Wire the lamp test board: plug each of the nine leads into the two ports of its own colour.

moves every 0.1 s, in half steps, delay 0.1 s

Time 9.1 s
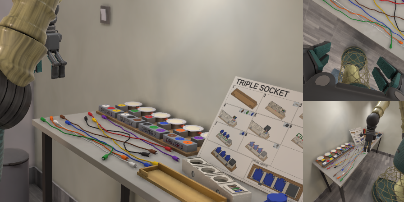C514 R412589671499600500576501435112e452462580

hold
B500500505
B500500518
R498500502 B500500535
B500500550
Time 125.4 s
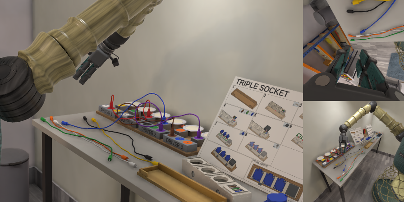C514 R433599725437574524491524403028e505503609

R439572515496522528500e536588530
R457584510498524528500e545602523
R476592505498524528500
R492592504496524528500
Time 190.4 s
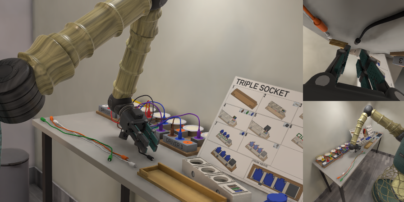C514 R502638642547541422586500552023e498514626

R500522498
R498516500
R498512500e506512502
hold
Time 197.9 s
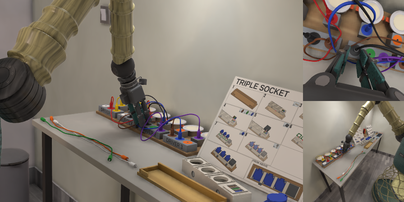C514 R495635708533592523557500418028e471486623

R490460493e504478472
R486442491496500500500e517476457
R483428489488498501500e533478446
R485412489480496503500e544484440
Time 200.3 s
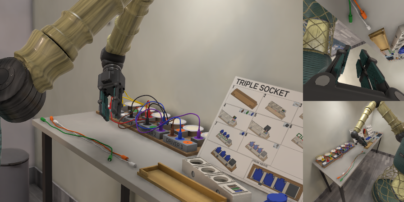C514 R470613638502565424593471478028e500490599

R502590498476490527500e528596572
R506578502476490527500e524592562
R506564504478492527500e521586551
R506546504483492525500e518570535
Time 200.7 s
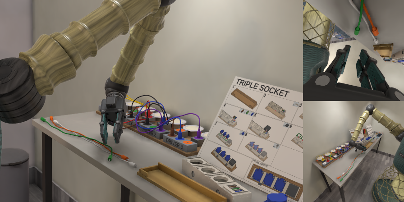C514 R471631637496549413599488489028e506510614

R504530502487494519500
R502514500491496512500
R500504500
R498500500500500502500
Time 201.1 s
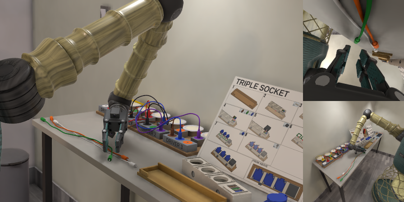C514 R471637638494540409600500494028e508521620

hold
hold
R496510500500500498490
R494520500500498498500
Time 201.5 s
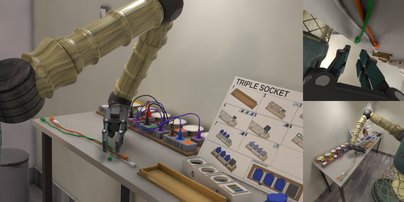C514 R471637638494541409600500493028e509522620

R494524500500498500500
R498522500
R500516500
R500510500
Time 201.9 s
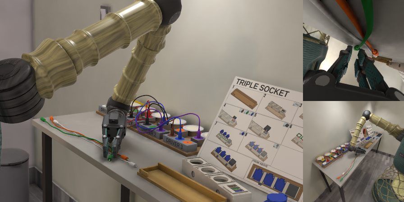C514 R471642638495540409600500494018e508524623

hold
R498502500
R498500500500500500482
hold
R500500500
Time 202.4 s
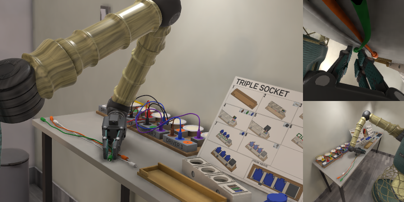C514 R470643638495540409600500494017e508525624

R500500500
hold
hold
R500492500e504498494
R500480500502500498500e505488486
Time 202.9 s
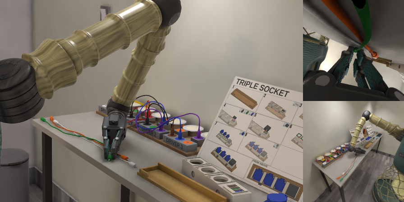C514 R470643638495540409600500494011e508525624

R500460500508502496500e506466472
R502442502514506493500e507444454
R506428508521512487500e506426436
R509422515527516484500e504422424
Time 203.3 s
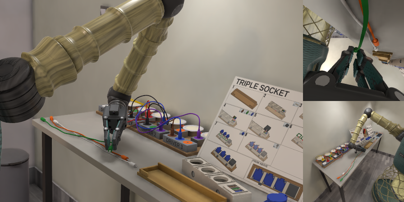C514 R471633638494548412600497491011e509518618

R513424523529516484500e503424422
R516432533531516484500e498434430
R521446545531516482500e493448444
R525458556531514482500e492458457
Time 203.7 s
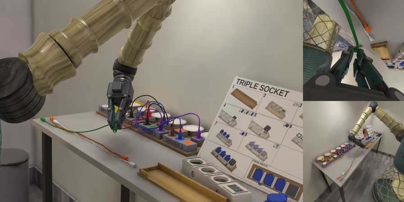C514 R474618644491567427597488477011e509502602

R527470560529514482500e492468469
R524476562531516482500
R524482562531516482500
R524486564531516482500
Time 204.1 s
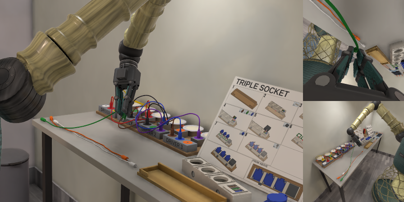C514 R480612657493583445591482462011e507495594

R524490564531514482500e491480485
R524492564533514482500
R524494564533516482500
R524496564533516482500
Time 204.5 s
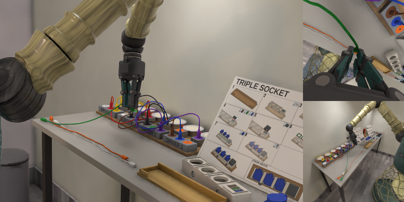C514 R486609671500594466583481448011e505490592

R522498565533514482500e482484501
R522500563531514482500e482484503
R524502564531516482500e475482511
R524506562533516482500e469480516
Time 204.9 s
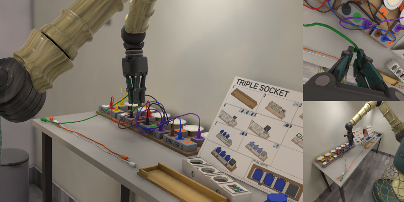C514 R491609685510599488574484435011e500486592

R523516557533516482500e465480522
R521530549533516482500e456482532
R518554529531514482500e442478541
R516572507531514482500e423476556
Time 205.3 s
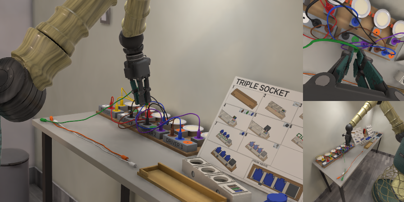C514 R496614697522597509564493423011e493482597

R510572497525512485500e418480561
R508562494519508489500e420492565
R508546496e447500549
R508528498502502498500e478508529
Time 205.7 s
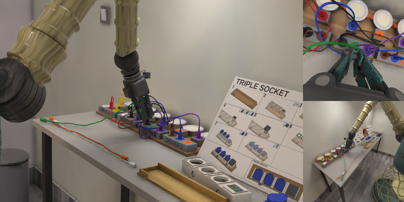C514 R498628697533592523557500418011e477479610

R514518507e505514516
R519516513e515518511
R513510511e512512507
Re502504502
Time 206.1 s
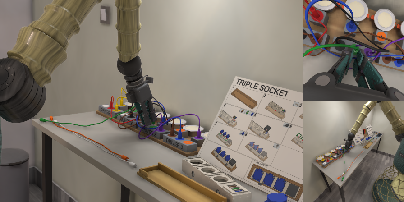C514 R502632699533592522557500418011e476482614

hold
hold
hold
hold
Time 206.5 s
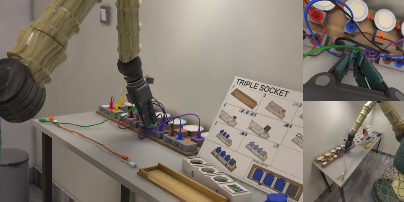C514 R502632699533592523557500418011e476482615

R500502502
R500504502502500498500
R500512502
R500516500500500500500
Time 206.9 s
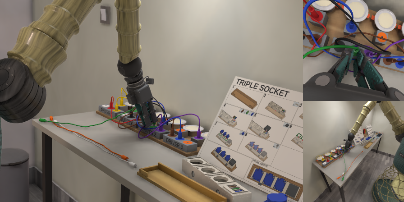C514 R502633699534591523557500418011e475482616

R500516500e505510510
R500520500e505512512
R500524502e501514514
R500528502e503516514
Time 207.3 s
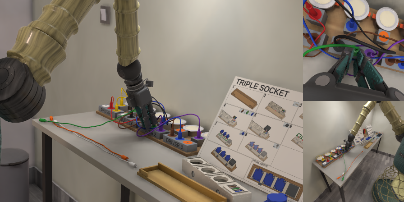C514 R502635699534591524557500418011e474483618

hold
hold
hold
R500526500
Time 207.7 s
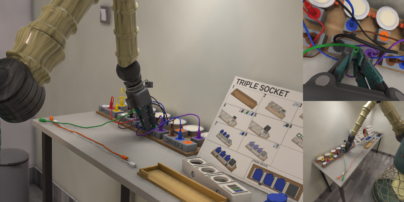C514 R502636699535591524556500417011e472484620

R500530500
hold
R502532502
hold
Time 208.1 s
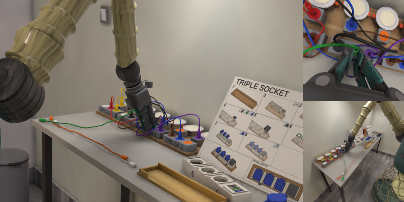C514 R502636699536590524556500417011e471484621

hold
R502512502
R500498502
R500494500
hold
